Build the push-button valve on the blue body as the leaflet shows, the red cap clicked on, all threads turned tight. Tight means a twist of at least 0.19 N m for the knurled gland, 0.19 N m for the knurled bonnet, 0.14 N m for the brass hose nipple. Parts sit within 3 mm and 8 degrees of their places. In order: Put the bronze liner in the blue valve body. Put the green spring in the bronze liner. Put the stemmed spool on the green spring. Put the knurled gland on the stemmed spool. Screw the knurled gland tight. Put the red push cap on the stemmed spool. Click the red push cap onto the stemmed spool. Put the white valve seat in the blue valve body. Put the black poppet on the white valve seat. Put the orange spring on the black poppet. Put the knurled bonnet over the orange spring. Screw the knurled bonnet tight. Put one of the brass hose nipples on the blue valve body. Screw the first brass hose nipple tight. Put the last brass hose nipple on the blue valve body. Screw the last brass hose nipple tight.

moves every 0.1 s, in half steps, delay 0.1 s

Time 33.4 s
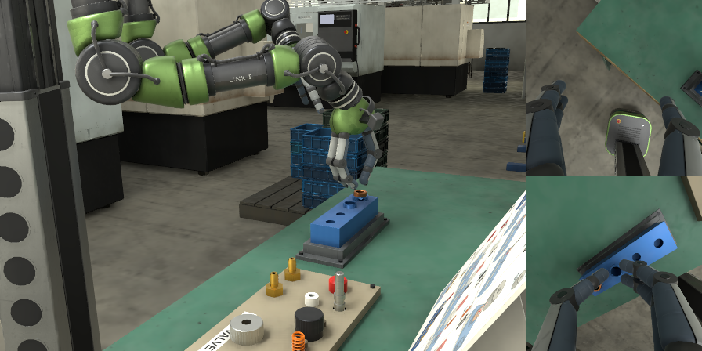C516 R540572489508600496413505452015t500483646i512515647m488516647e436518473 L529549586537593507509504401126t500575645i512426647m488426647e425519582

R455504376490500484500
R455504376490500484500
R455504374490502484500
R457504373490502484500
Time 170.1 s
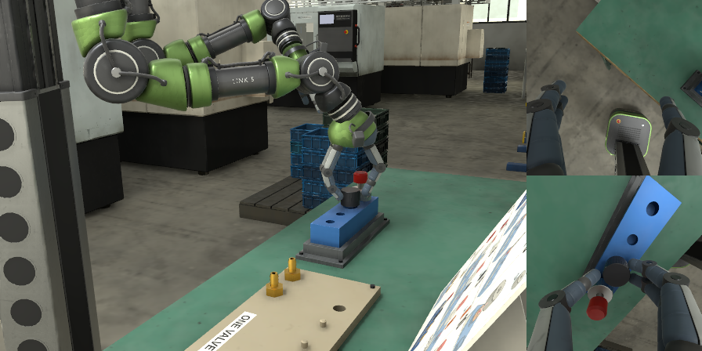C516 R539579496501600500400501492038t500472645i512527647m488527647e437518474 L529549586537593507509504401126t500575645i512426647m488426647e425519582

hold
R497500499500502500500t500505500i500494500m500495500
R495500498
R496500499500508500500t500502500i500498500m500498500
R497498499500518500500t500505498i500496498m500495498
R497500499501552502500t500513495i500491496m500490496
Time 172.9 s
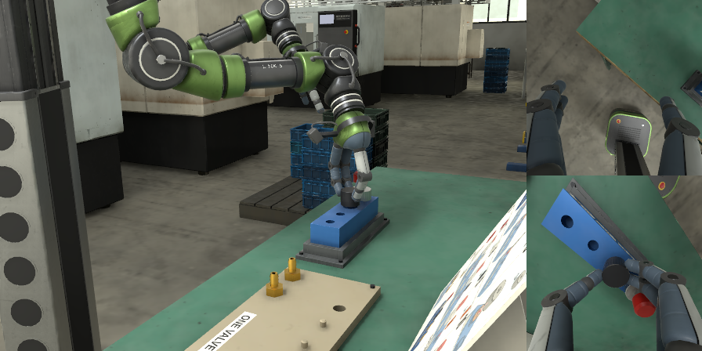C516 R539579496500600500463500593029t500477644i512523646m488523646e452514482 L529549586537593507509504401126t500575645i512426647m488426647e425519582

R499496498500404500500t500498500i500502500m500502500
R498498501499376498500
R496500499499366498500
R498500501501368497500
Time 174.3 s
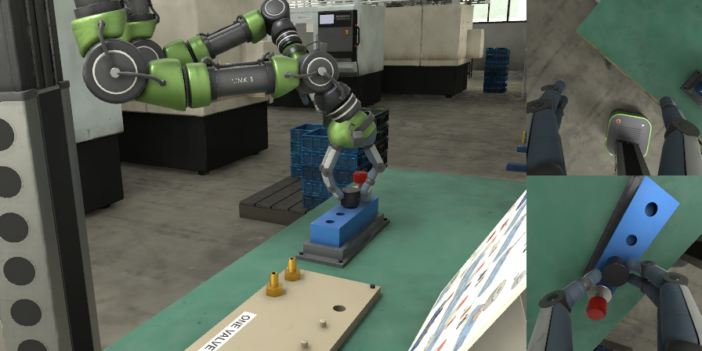C516 R539579496501600500400501493034t500473645i512524646m488525646e437518474 L529549586537593507509504401126t500575645i512426647m488426647e425519582

R497500499500512500500t500528488i500478492m500478492
R497500499500540500500t500524489i500480492
R497498499501578502500t500523491i500481494m500479493
R497498499500610500500t500521492m500481494
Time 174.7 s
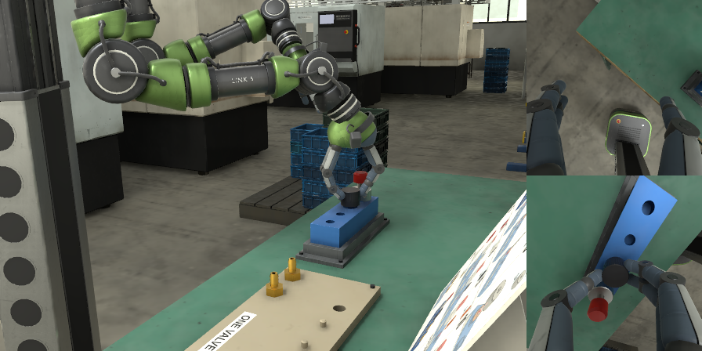C516 R539579496500600501400500507028t500477644i512521646m488523646e438518475 L529549586537593507509504401126t500575645i512426647m488426647e425519582

R497498499500628500500i500483495
R497498499497636499500t500520493m500482494
R497498499498638501500t500517494i500486495m500484495
R497498499497612499500t500513496i500489496m500487496
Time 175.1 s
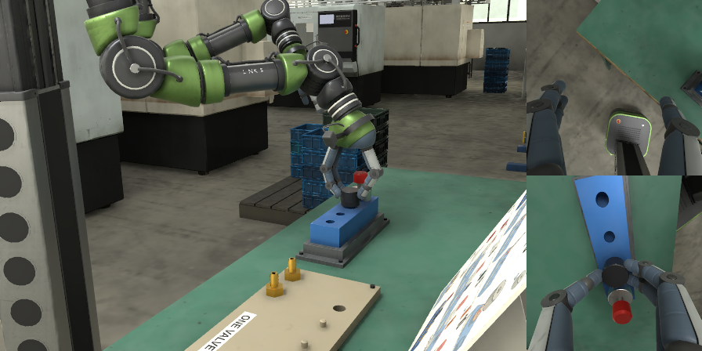C516 R539579496500600501425499566028t500477644i512521646m488523646e444517478 L529549586537593507509504401126t500575645i512426647m488426647e425519582

R499498498497568499500
Rt500514496i500488496m500486496
Rt500516495i500486496m500485496
Rt500518494i500485495m500484495
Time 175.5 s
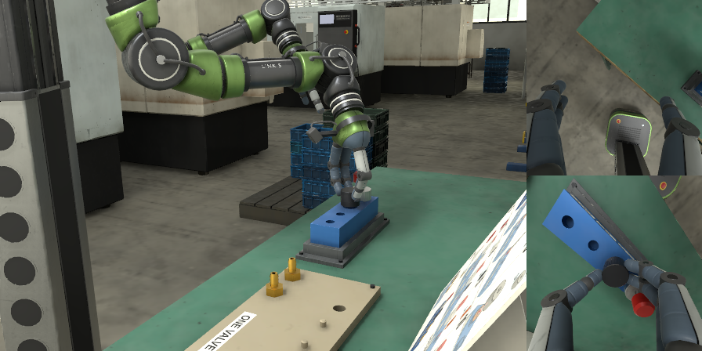C516 R539579496500600499467501594028t500477644i512522646m488523646e452514482 L529549586537593507509504401126t500575645i512426647m488426647e425519582

Rt500517494
R499498498502496499500t500509498i500492498m500492498
R499498498502490499500t500499500i500499500m500499500
R499498498502464499500t500498500i500501500m500501500
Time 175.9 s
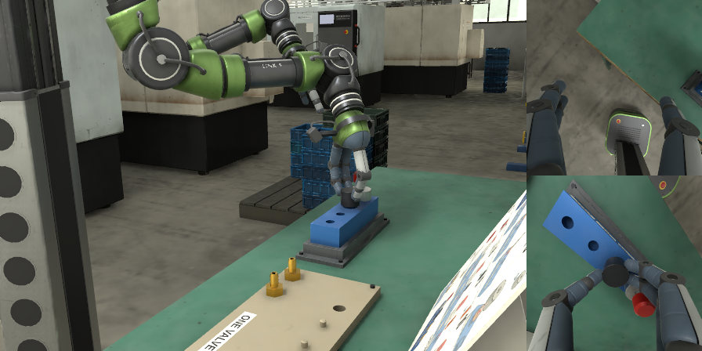C516 R539579496500600500466500594029t500477644i512522646m488523646e452514482 L529549586537593507509504401126t500575645i512426647m488426647e425519582

R499500498500422500500t500497500i500502500m500503500
R497500499500386500500m500502500
R498500501500368500500
R498498501501366497500t500500499
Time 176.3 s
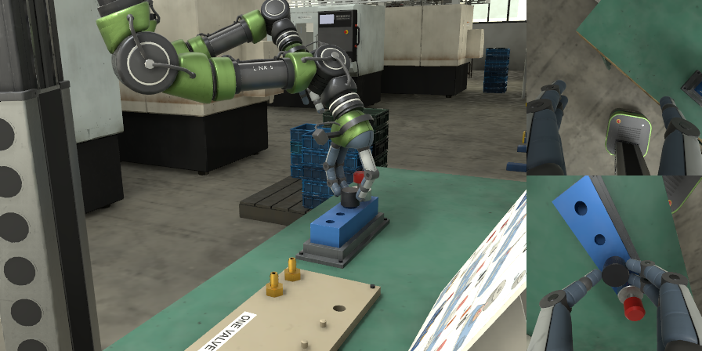C516 R539579496499600500427499568034t500474645i512525646m488526647e444517478 L529549586537593507509504401126t500575645i512426647m488426647e425519582

R500498500501372497500t500499500i500502500m500501500
R502498499501388496500t500500501
R502498499501428496500t500500501i500501500
R500498500
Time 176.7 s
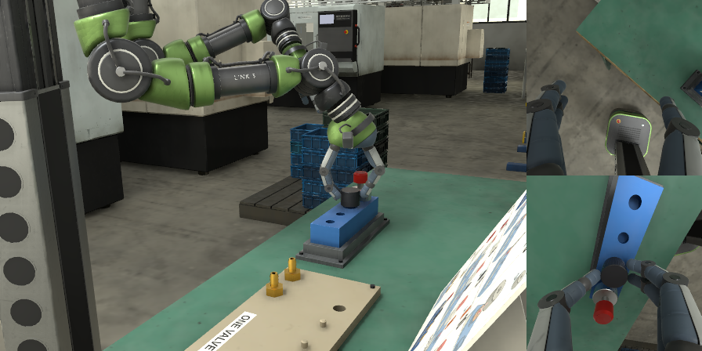C516 R539579496500600500400500501036t500473645i512526646m488526647e438518474 L529549586537593507509504401126t500575645i512426647m488426647e425519582

Rt500499500i500501500
R497498499500498500500
Rm500501500
hold
hold
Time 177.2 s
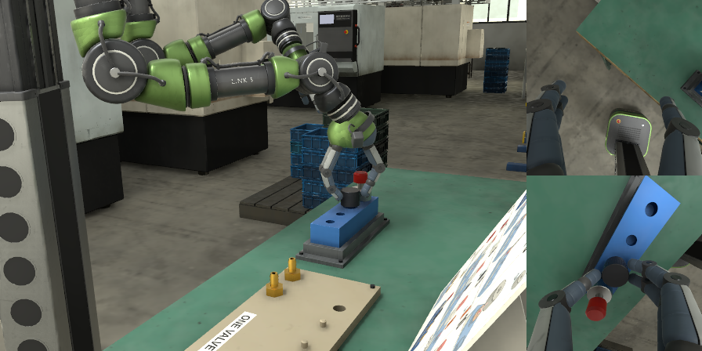C516 R539579496501600500400501492038t500472645i512527646m488527647e437518474 L529549586537593507509504401126t500575645i512426647m488426647e425519582

hold
hold
R498500501
R496502501
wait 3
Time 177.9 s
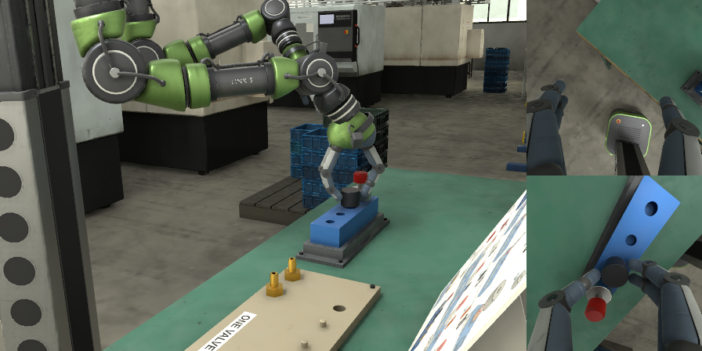C516 R539580496501600500400501493038t500472645i512527646m488527647e437518474 L529549586537593507509504401126t500575645i512426647m488426647e425519582

R499498498t500504500i500496500m500495500
R499496498500502500500t500507499i500495499m500494499
R499496498500508500500t500502500i500497500m500497500
R499496498500518500500t500506498i500495499m500495499
R497498499500552500500t500514495i500490497m500489496
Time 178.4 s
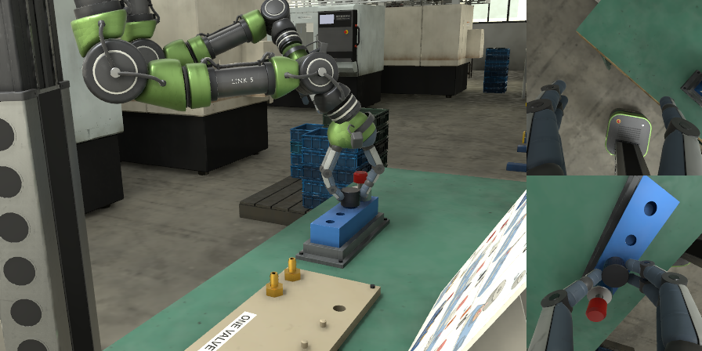C516 R539579496501600500400501495032t500475645i512524646m488525647e437518474 L529549586537593507509504401126t500575645i512426647m488426647e425519582

R497498499500588500500t500519493i500486496m500484495
R497498499500618500500t500517494i500488496m500485495
R497498499500630500500t500517494i500488496
R497498499500636500500
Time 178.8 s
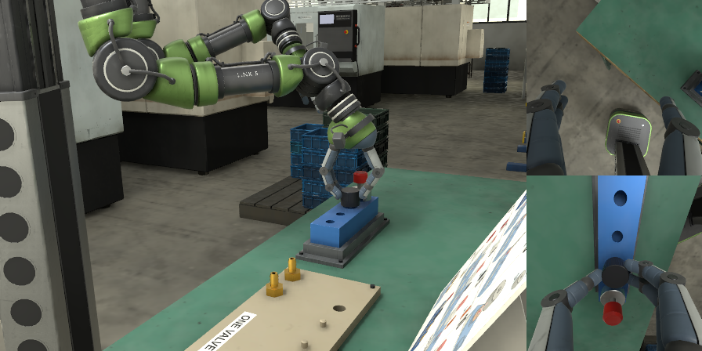C516 R539580496500600501416499555028t500477644i512522646m488523646e442517477 L529549586537593507509504401126t500575645i512426647m488426647e425519582

R497498499498634501500t500516495i500489497m500486496
R499496498498600501500
R499496498497556499500
Rt500514496m500486496
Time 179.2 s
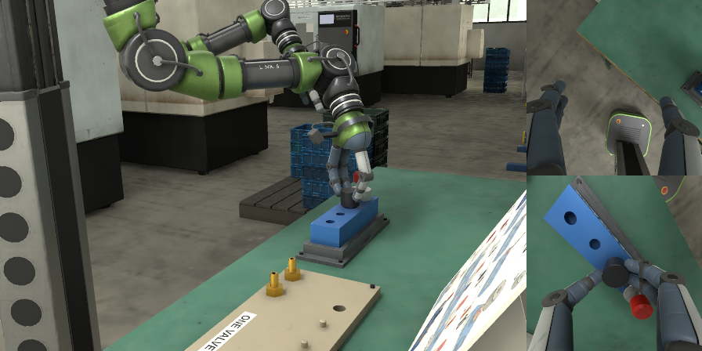C516 R539580496500600500466500594028t500478644i512522646m488524646e452514482 L529549586537593507509504401126t500575645i512426647m488426647e425519582

Rt500513496i500489497m500487496
Rt500512496i500490497m500488496
Rt500510497i500492498m500490497
R499498498500494500500t500504499i500497499m500496499
